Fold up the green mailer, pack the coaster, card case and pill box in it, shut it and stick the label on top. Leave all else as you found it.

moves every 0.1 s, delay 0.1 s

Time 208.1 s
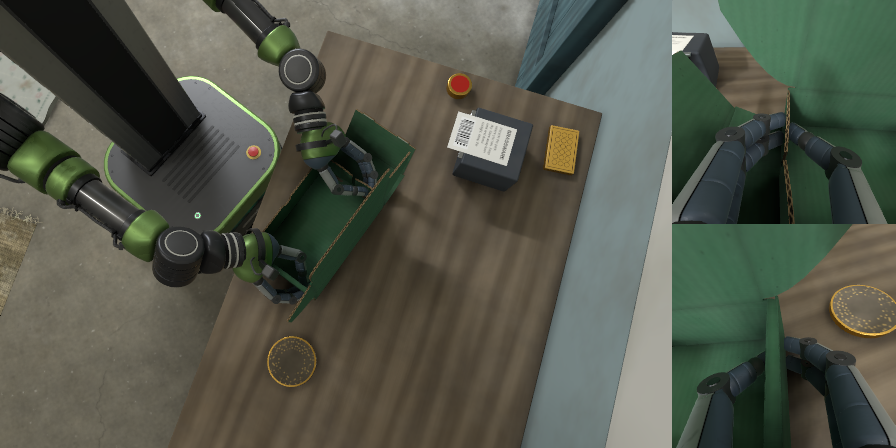C577 R482725275561566457442501419004t500486643i512507646m488506645e368674333 L513719322571543443438499422000t500509644i512495646m488495646e427674427

R501517502492502491500
R501519503491502490500
R501517503493501492500
R502514503497502495500
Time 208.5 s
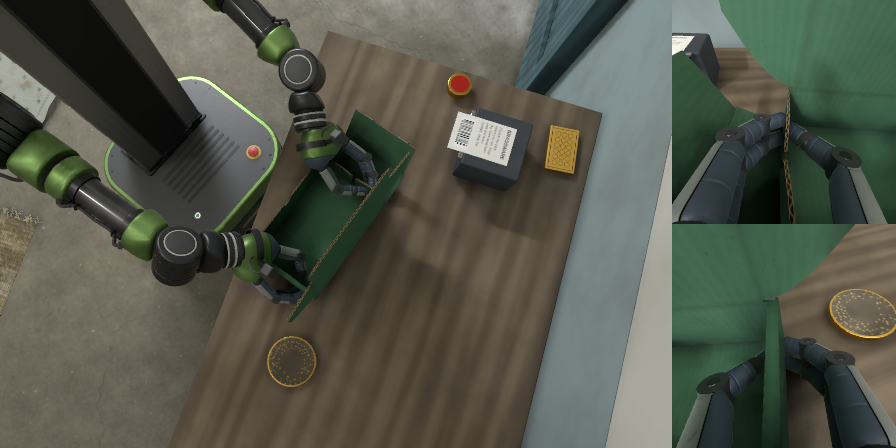C577 R482724274563564455443498418004t500484643i512506645m488505645e368674333 L513719322571542443438499422000t500509644i512495646m488495646e427674427

R503511504503504497500
R503507504502504499500
R503505503498502500500
hold
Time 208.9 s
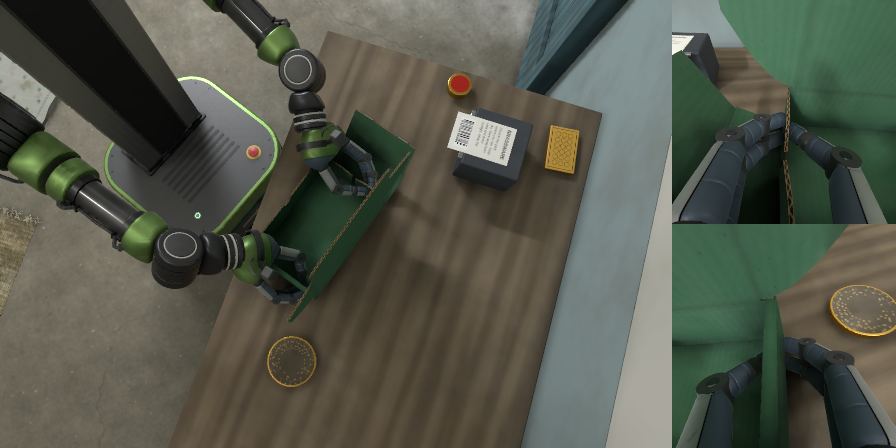C577 R482725275562567458442502418004t500485643i512505645m488505645e368674333 L513719322571543443438499422000t500509644i512495646m488495646e427674427

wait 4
Rt500520491i500483491m500484492
R502505502499502500500t500521489i500482490m500483491
hold
hold
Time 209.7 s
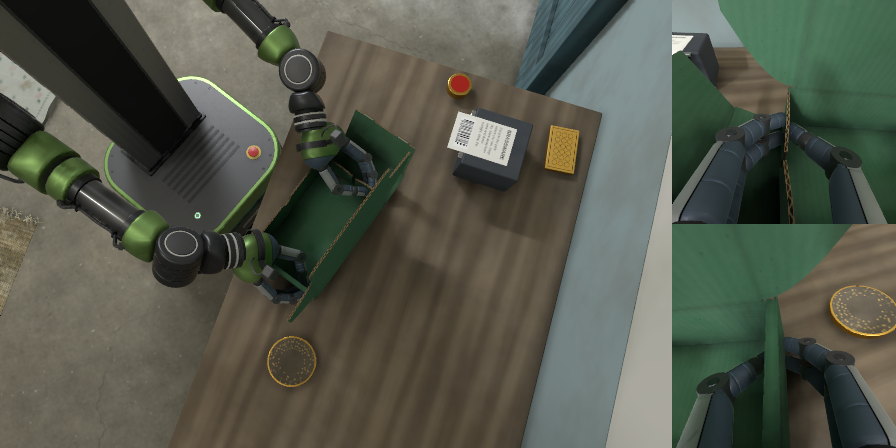C577 R482725275561567457442501419004t500485643i512506645m488506645e368674333 L513719322571543443438499422000t500509644i512495646m488495646e427674427

R502508503497501498500t500521490
R501511503495501496500
R501514503493501494500
R501518503492502492500
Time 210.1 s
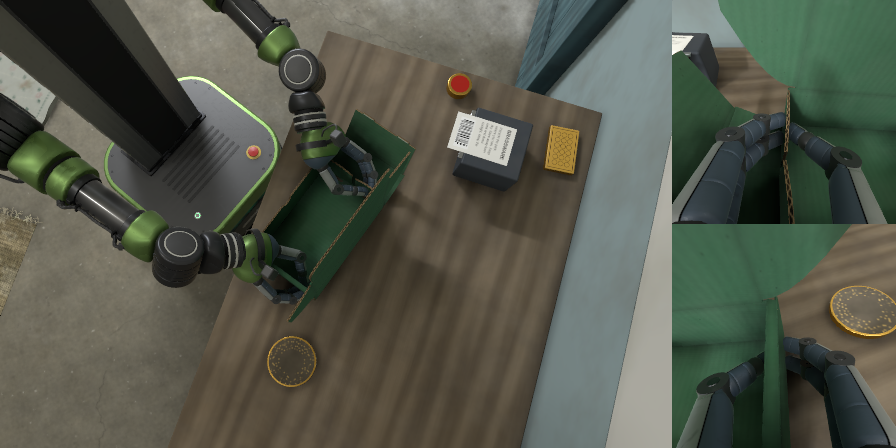C577 R482725275562566457442502418003t500485643i512506645m488506645e368674333 L513719322571543443438499422000t500509644i512495646m488495646e427674427

R501521503491502490500
R501524504490502488500
R501520504492502491500
R502516505498505496500
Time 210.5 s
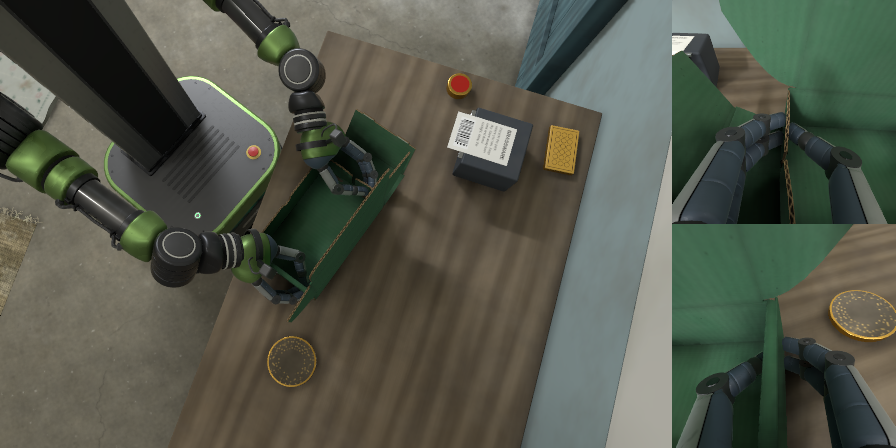C577 R482725274565562456444499417004t500484643i512504645m488504644e368674333 L513719322571542443438499422000t500509644i512495646m488495646e427674427

R504510506502505501500t500526488m500488493
R505506506501504503500i500486492
R503504504499505503500t500524489
R503505504498504503500m500485492
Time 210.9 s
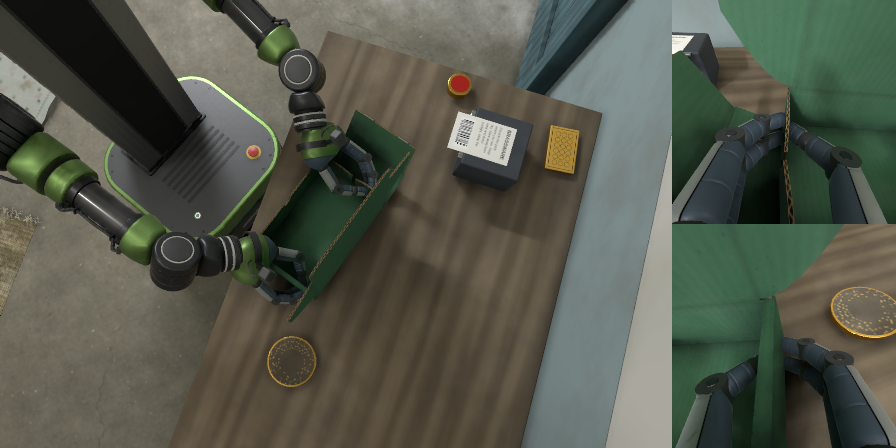C577 R482725274564565459444503417003t500484643i512504644m488504644e368674333 L513719322571543443438499422000t500509644i512495646m488495646e427674427

L499506499499499497500
hold
hold
hold
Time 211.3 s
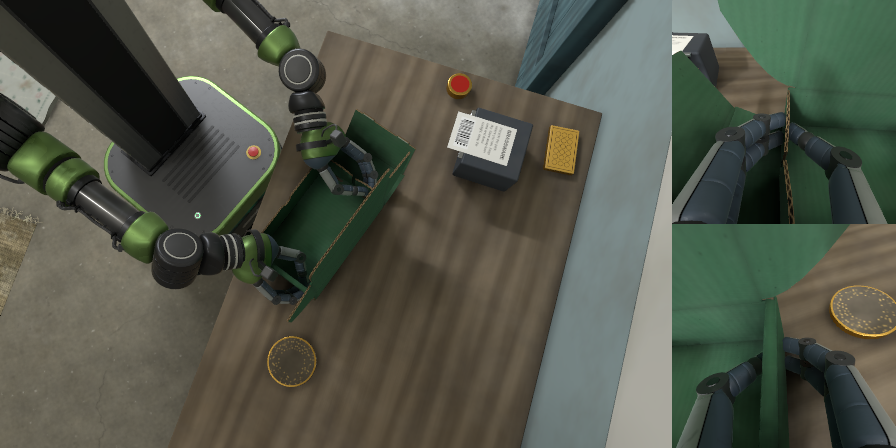C577 R482725275562566458443502418003t500485643i512505645m488505644e368674333 L513719322571543443438499422000t500509644i512495646m488495646e427674427

R502504503499502502500t500520491
R502502503500502503500t500517492i500486493m500487493
R502501503500503505500t500516493i500487494m500488494
R503501503499502505500t500514495i500488495m500489495
R503501504496502505500t500513495i500488495m500489495
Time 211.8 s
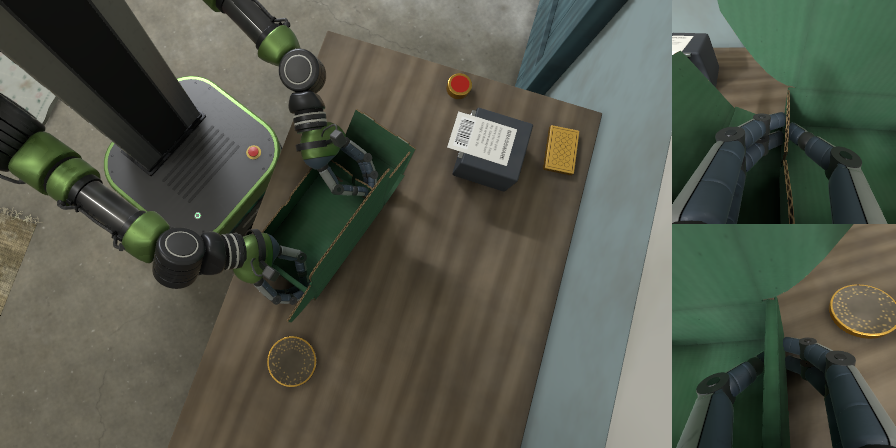C577 R482725275560568458442501419004t500485643i512506645m488506645e368674333 L513719322571543443438499422000t500509644i512495646m488495646e427674427

R503502504495501505500t500511496i500488495
R502504504494500502500m500489495
R502506504495500499500t500510496
R501508504495499497500
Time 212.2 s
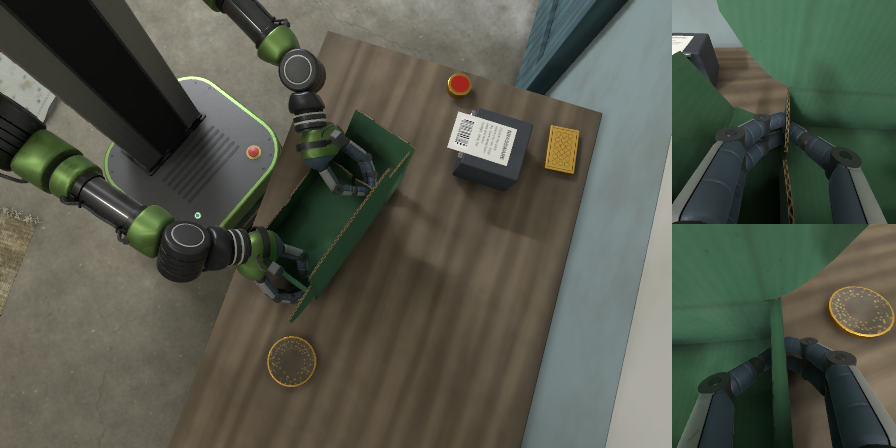C577 R482725275556569454441495420004t500486643i512507645m488507645e369674333 L513719322571543444438499422000t500509644i512495646m488495646e427674427

R501510504495499496500
R501512504494499494500i500489495m500491496
R501514504493500493500
R501516504492500491500
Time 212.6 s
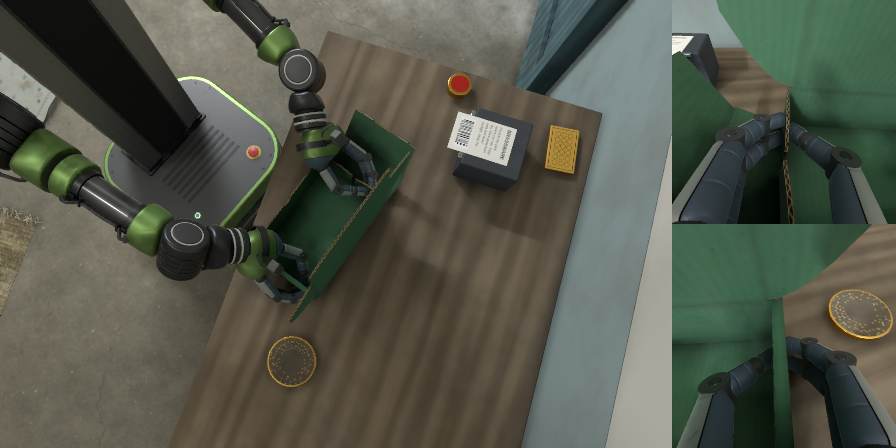C577 R482724275558567453441494419004t500486643i512507646m488507645e368674333 L513719322571543443438499422000t500509644i512495647m488495646e427674427

R500518504491500490500
hold
hold
hold
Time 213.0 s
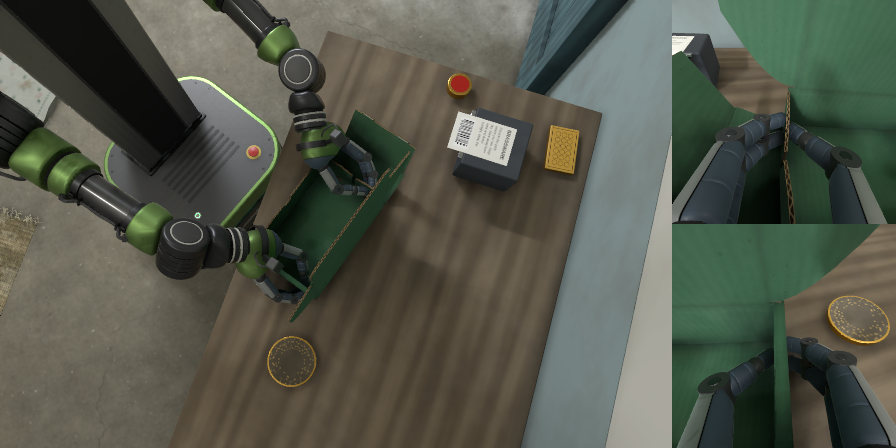C577 R483724275560563451443490418005t500485643i512508646m488506645e368674333 L513719323571542444438499422000t500509644i512495646m488495646e427674427

R499522506
hold
hold
R499519506502503493500t500505498i500494498m500496498
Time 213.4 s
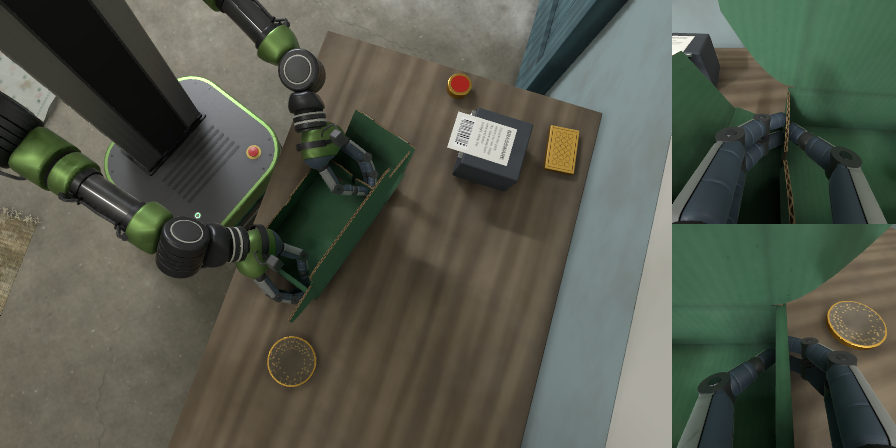C577 R483723275560562450444489418005t500485643i512508646m488506645e368674333 L513719323571542444438499422000t500509644i512495647m488495646e427674427

R499517505504503495500t500499500i500499500m500499500
R499513505505503497500t500498500i500501500m500502500
R500509505505502498500i500502500
R501504503502501500500
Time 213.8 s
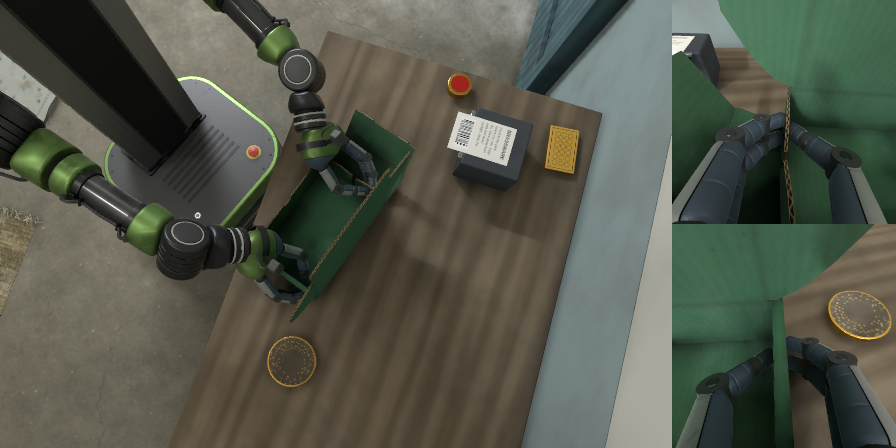C577 R482725275557568454441494419008t500483643i512509646m488508646e368674333 L513719322571542444438499421000t500509644i512495646m488495646e427674427

R502499502501501500500 L500505498498499496500
R502498501500501500500 L500504498497499495500
Rt500502500
Rt500504500i500499499 L500504498497499495500
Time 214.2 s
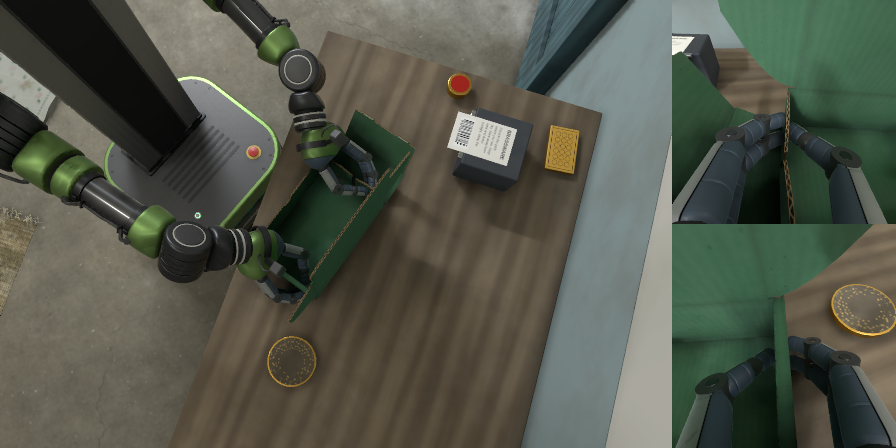C577 R482725276555571456441496419010t500483643i512511647m488510646e369674332 L514719322571542443438499422000t500509644i512495646m488495646e427674427

Rt500504500m500497499
hold
Ri500498499m500496498
Rt500503499
Rm500495498
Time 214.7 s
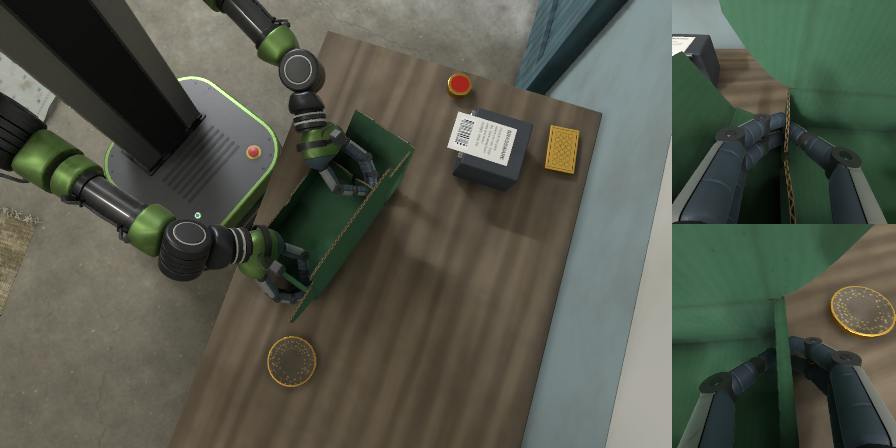C577 R482724276556570455441495420008t500486644i512511646m488510646e369674332 L514719322571542443438499421000t500509644i512495646m488495646e427674428

Lt500483492i500513493m500514494
Rt500503499i500497499m500495498 Lt500486494i500510495m500512495
Rm500494498 L499503498t500489495i500508495m500510496
Rt500503499 Lt500490496i500507496m500508497
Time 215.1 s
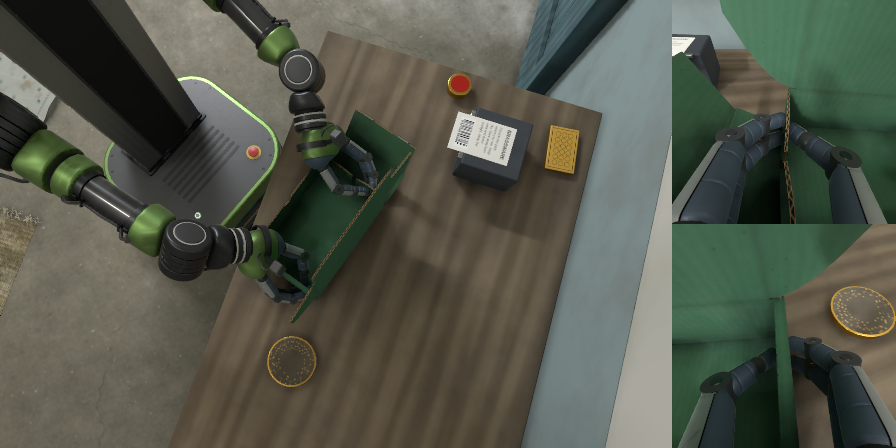C577 R482724275556569455441495420007t500487643i512511646m488510646e369674332 L514719322571541443438499421000t500509644i512495646m488495646e427674427

Rm500494497 L499503498497500495500t500491497i500506497m500507497
Ri500497499m500494497 Lt500492497i500506497
Rm500493497 Lt500493497i500505498m500506498
L499504499498499495500
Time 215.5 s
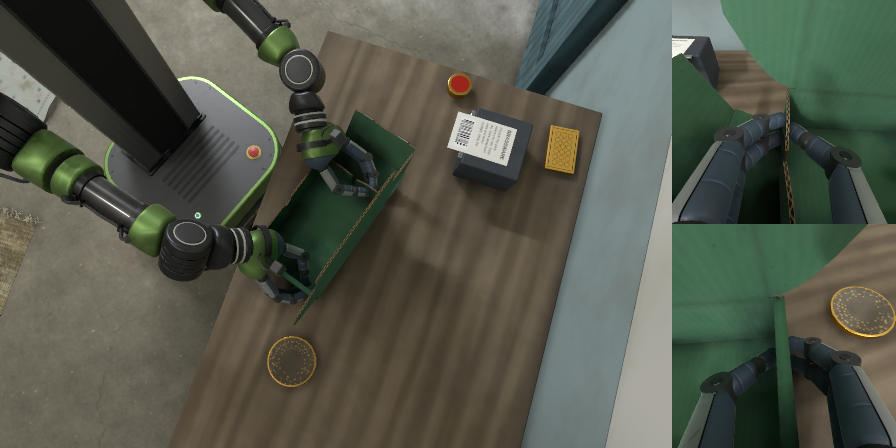C577 R483724275556569455441495420006t500487643i512511646m488510646e369674332 L514719322571540443438499422000t500510645i512494646m488495646e427674427

Ri500497499 Lt500493497
Rt500504498m500493497 L499504499i500504498m500506498
Lt500494498
Ri500496499m500492497
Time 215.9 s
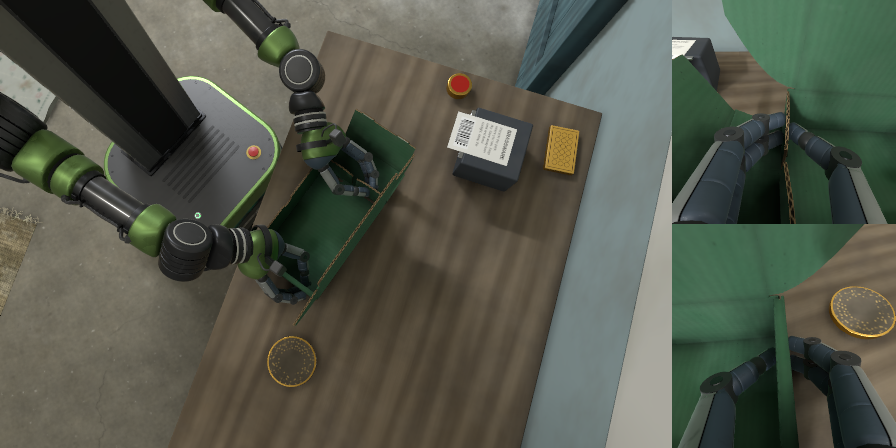C577 R483725275556569455441495420006t500487643i512511646m488509645e369674332 L514719322572540443438499422000t500510645i512494646m488494646e427674427

Lm500506498
Rt500499501i500498500m500497499 Lm500505498
R499502501499500499500t500503499i500495498m500495498
R499504501498500498500t500509497i500491496m500492497
R499506501498500497500t500512495i500489495m500490496
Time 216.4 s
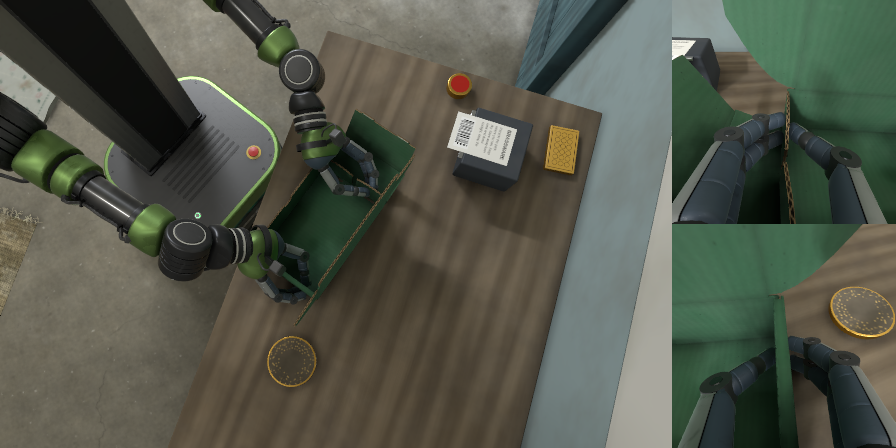C577 R482725275556569454441495420006t500487643i512510646m488509646e369674332 L514719322572540443438499422000t500510645i512494646m488494646e427674428

R499507501497500496500
R499509501497499496500m500489496
R498510501496499495500
R498512501496499494500
